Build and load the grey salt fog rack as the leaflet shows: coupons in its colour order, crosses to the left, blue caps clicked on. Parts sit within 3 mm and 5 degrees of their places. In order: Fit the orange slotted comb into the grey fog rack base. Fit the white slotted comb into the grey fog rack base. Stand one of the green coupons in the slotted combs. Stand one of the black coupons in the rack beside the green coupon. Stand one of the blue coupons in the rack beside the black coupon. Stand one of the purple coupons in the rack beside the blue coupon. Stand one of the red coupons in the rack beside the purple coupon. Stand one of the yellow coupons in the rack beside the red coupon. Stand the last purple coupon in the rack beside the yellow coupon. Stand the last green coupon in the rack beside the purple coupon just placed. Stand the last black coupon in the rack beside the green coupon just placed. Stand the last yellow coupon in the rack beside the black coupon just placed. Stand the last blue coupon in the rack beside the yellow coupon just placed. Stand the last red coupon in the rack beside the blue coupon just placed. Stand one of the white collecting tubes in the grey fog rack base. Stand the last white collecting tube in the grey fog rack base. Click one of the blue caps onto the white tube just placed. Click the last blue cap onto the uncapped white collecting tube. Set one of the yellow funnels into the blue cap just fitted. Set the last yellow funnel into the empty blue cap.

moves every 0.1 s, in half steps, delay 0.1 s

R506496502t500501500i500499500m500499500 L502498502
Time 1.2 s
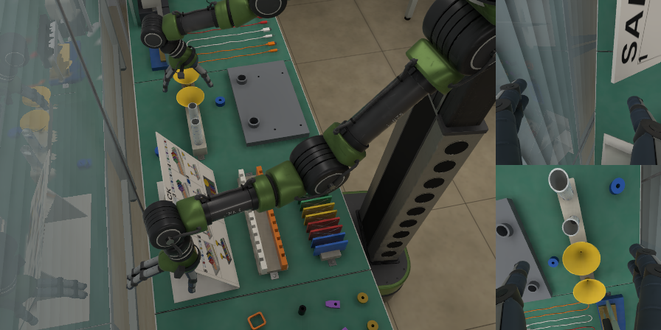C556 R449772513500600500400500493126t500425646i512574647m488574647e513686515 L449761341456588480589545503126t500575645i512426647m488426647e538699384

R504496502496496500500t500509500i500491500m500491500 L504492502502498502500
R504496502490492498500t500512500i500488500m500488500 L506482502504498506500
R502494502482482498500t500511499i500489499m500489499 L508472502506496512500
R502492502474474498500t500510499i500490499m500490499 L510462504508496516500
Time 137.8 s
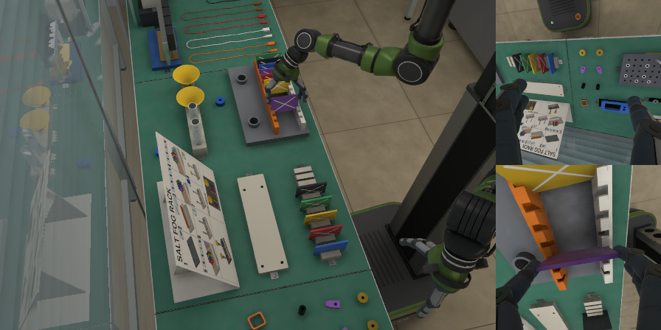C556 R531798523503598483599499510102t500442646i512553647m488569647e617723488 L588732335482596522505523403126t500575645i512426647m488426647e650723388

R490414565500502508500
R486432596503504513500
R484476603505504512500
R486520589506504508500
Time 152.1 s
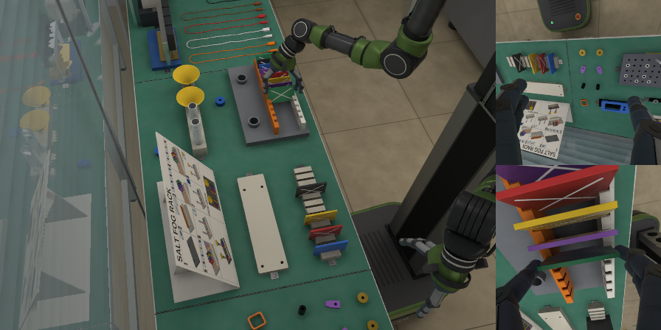C556 R529801535502598480600500509101t500443646i512554647m488569647e609723494 L588732335482596522505523403126t500575645i512426647m488426647e650723388

hold
hold
hold
Rt500488500i500510500
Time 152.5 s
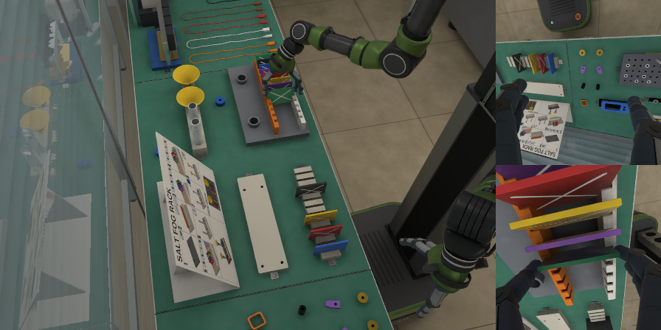C556 R529802535503598481600499509101t500443646i512554647m488569647e609723495 L588732335482596522505523403126t500575645i512426647m488426647e650723388

Ri500511499
Rt500488499i500513498
Rt500494499i500511498
Rt500500499i500504499
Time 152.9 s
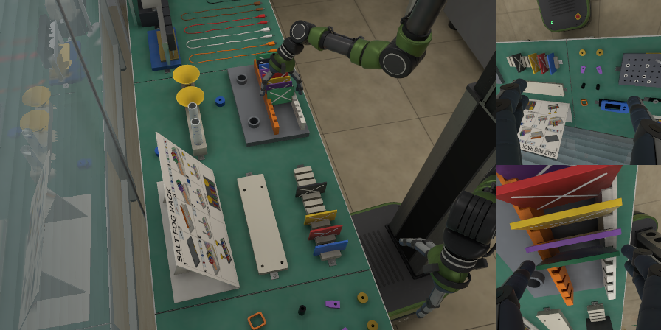C556 R529802535503598481600499509119t500431646i512565647m488569647e609723495 L588732335482596522505523403126t500575645i512426647m488426647e650723388

Rt500502500i500499500
hold
Rt500501500
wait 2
R500480506t500499500i500501500m500498500
R500456510
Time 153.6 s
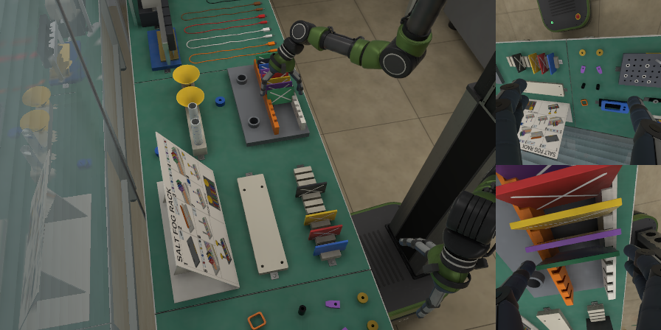C556 R529802535503598481600499509117t500433646i512566646m488569647e609723495 L588732335482596522505523403126t500575645i512426647m488426647e650723388

R496430501503498505500
R493418478507494512500
R493430430513490522500
R492452385517486529500
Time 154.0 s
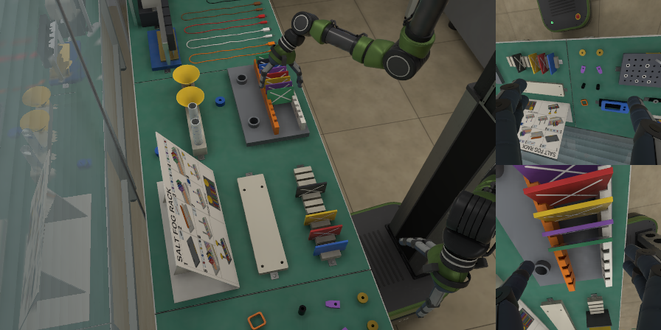C556 R527790534499599484599503511118t500432646i512567646m488567647e611723493 L588732336482596522505523403126t500575645i512426647m488426647e650723388

R489480355520482536500
R484498343521480540500
R482512343518480542500
R484516350516480543500
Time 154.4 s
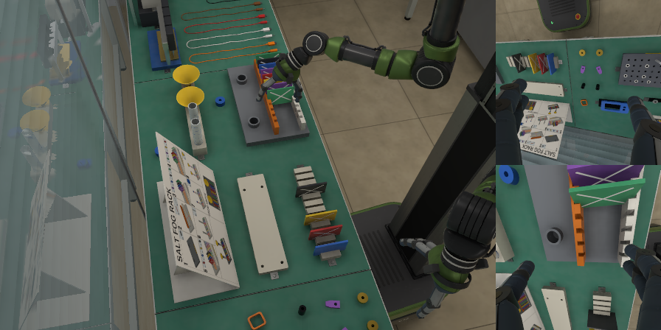C556 R524787510480598495595521523118t500432646i512567646m488567647e628722484 L588733335482596522505523403126t500575645i512426647m488426647e650723388

R489512371509484546500
R496502394503490546500
R501496412499496543500
R524504419499506531500
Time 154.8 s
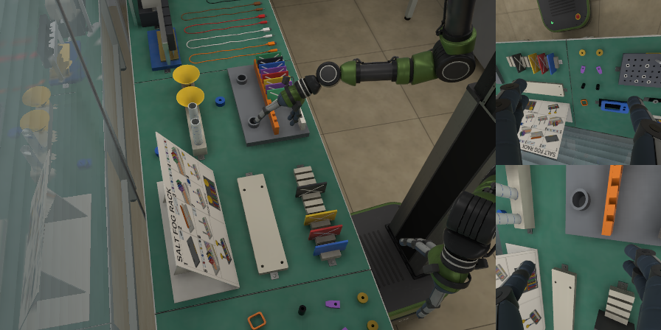C556 R521788488456590498584543533118t500432646i512567646m488567647e642719487 L588732335482596522505523403126t500575645i512426647m488426647e650723387

R548514423497514520500
R559514422496516509500
R559506420493514502500
R560500418494514492500
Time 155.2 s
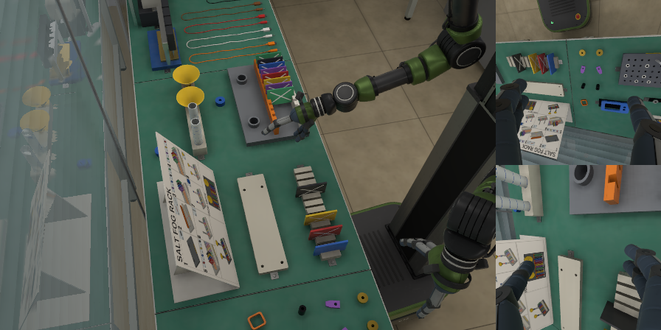C556 R528790474445583500580553527118t500432646i512567646m488567647e648717498 L588733335482596522505523403126t500575645i512426647m488426647e650723388

R561500414496514483500
R562506408501516469500
R564512401506516458500
R565524390512518445500
